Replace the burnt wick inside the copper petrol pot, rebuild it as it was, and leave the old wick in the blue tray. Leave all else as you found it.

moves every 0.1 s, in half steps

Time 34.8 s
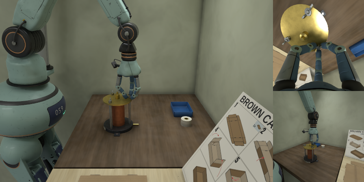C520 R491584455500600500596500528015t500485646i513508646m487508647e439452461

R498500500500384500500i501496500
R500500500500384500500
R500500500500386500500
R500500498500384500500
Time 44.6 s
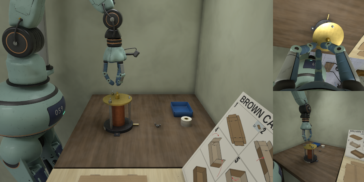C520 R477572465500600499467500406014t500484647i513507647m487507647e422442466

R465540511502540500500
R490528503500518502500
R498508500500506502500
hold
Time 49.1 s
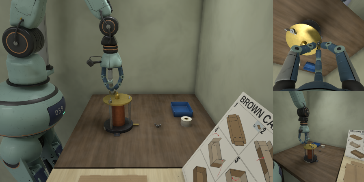C520 R472579466500600500503500600014t500485647i513508647m487508647e424443466

R500500500500612500500
R500500500500610500500
R500500500500610500500
R500500500500610500500
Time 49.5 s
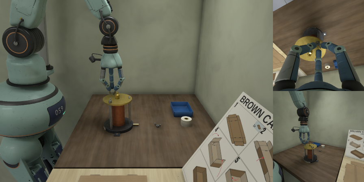C520 R472579466500600500583500555015t500485647i513508647m487508647e424443466

R500500500500612500500
R500500500500612500500
R500500500500614500500
R500500500500612500500
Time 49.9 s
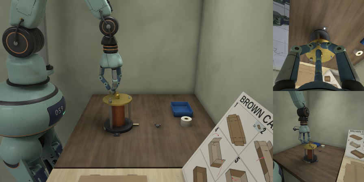C520 R472579466500600500596500474015t500485647i513508647m487508647e424443466

R500500500500612500500
R500500500500610500500
R500500500500612500500
R500500500500604500500
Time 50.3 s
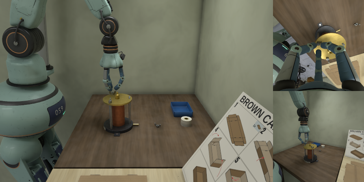C520 R472579466500600500553500415015t500485647i513508647m487508647e424443466

R500500500500566500500
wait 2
R500500500500500500500
hold
R500502500
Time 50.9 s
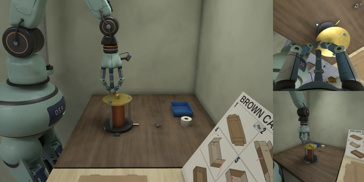C520 R472579466500600500516500401015t500485647i513508647m487508647e425443466

R500512500500498500500
R500522500
R500526500
R500522500500492500500
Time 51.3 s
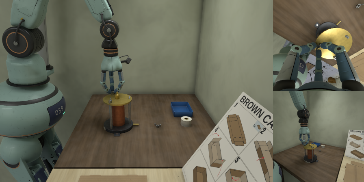C520 R472582466500600500517500401015t500485647i513508647m487508647e428445466

R498512500500450500500
R500502500500408498500m499499500
R500500502500390500500
R500500502500384500500i501497500
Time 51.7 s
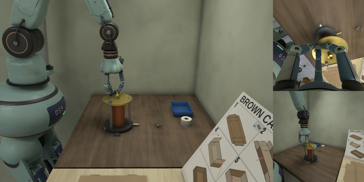C520 R472584466500600500560500420015t500485647i513510647m487507647e429446466

R500500502502384500500
R498500500500386500500i502496499
R498500500500384500500i502495499
R498500502500384500500
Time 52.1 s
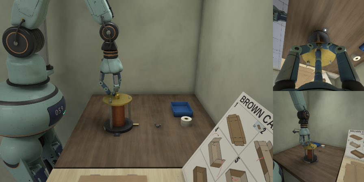C520 R472584466500600500600500506015t500485647i513510647m486507647e429445466

R500500500500384500500i501495500
R500500500500384500500
R498500500500384500500
R498500500500386500500
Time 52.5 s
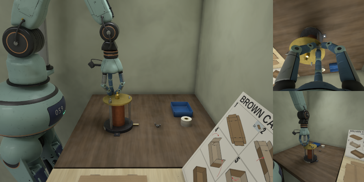C520 R472584467500600500559500581015t500485647i514508647m486507647e429445466

R498500500500384500500i501496499
R500500498500386500500
R500500498500382500500
R500500498500386500500
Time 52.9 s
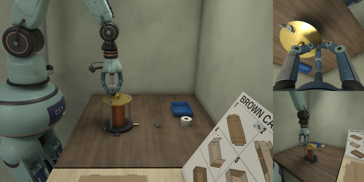C520 R472584467500600500475500597015t500485647i514508646m486507647e429446466

R500500498500384500500i500496500
R500500498500384498500
R502500500500382498500
R502498500500390500500
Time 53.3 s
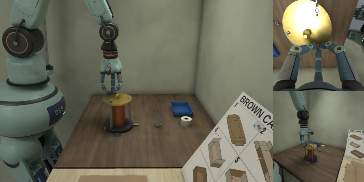C520 R472584467500600500410500543015t500485647i513507647m486507647e429445466

R502480498500432500500
R502464498500484498500
R502472500500544500500
R500490500500590500500i500499499
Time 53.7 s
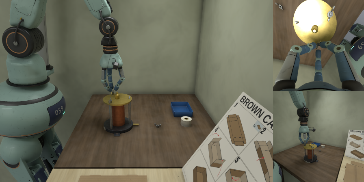C520 R472579466500600500404500528015t500485647i514505647m486507647e425443466

R500500500500610500500i499502500
R500500500500612500500i499503500
R500500500500612502500
R500500500500612502500m501500500
